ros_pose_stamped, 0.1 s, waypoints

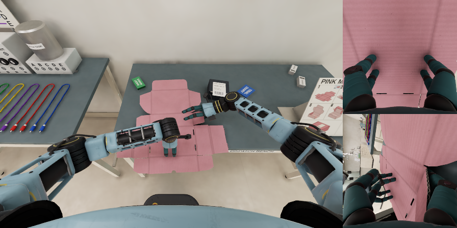R 517 -95 871, -4 85 -52, 33 -48 -81, 90, tips 19 -52 131, 19 55 131, -19 52 131, -19 -52 131. L 393 7 819, 18 0 -98, -98 -3 -18, 97, tips 19 57 131, 19 -56 131, -19 -56 131, -19 55 132. Base. Head 0 55. Camera 124 -1 1461, 57 0 -82, 0 -100 0
right_pose: {position: {x: 0.5175, y: -0.0948, z: 0.8711}, orientation: {x: -0.858, y: -0.158, z: -0.065, w: 0.485}}
right_gripper: {position: 0.0905}
right_thumb: {thumb_x: 0.0186, thumb_y: -0.0522, thumb_z: 0.1314}
right_index: {index_x: 0.0186, index_y: 0.0545, index_z: 0.1309}
right_middle: {middle_x: -0.0186, middle_y: 0.0523, middle_z: 0.1308}
right_ring: {ring_x: -0.0186, ring_y: -0.0518, ring_z: 0.1313}
left_pose: {position: {x: 0.3928, y: 0.0066, z: 0.8189}, orientation: {x: -0.715, y: 0.694, z: -0.065, w: 0.060}}
left_gripper: {position: 0.0973}
left_thumb: {thumb_x: 0.0186, thumb_y: 0.0571, thumb_z: 0.1312}
left_index: {index_x: 0.0186, index_y: -0.0563, index_z: 0.1313}
left_middle: {middle_x: -0.0186, middle_y: -0.0555, middle_z: 0.1311}
left_ring: {ring_x: -0.0186, ring_y: 0.0553, ring_z: 0.1315}
base: {forward: 0.0000, left: 0.0000, turn_left: 0.000}
head: {pan: 0.001, tilt: 0.960}

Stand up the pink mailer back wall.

right_pose: {position: {x: 0.5115, y: -0.0968, z: 0.8711}, orientation: {x: -0.840, y: -0.218, z: -0.133, w: 0.479}}
right_gripper: {position: 0.0779}
right_thumb: {thumb_x: 0.0186, thumb_y: -0.0524, thumb_z: 0.1314}
right_index: {index_x: 0.0186, index_y: 0.0517, index_z: 0.1310}
right_middle: {middle_x: -0.0186, middle_y: 0.0517, middle_z: 0.1310}
right_ring: {ring_x: -0.0186, ring_y: -0.0518, ring_z: 0.1310}
left_pose: {position: {x: 0.3968, y: 0.0086, z: 0.8109}, orientation: {x: -0.718, y: 0.696, z: -0.009, w: 0.007}}
left_gripper: {position: 0.0979}
left_thumb: {thumb_x: 0.0186, thumb_y: 0.0564, thumb_z: 0.1315}
left_index: {index_x: 0.0186, index_y: -0.0574, index_z: 0.1315}
left_middle: {middle_x: -0.0186, middle_y: -0.0565, middle_z: 0.1314}
left_ring: {ring_x: -0.0186, ring_y: 0.0564, ring_z: 0.1317}
base: {forward: -0.0001, left: 0.0002, turn_left: 0.000}
head: {pan: 0.003, tilt: 0.959}
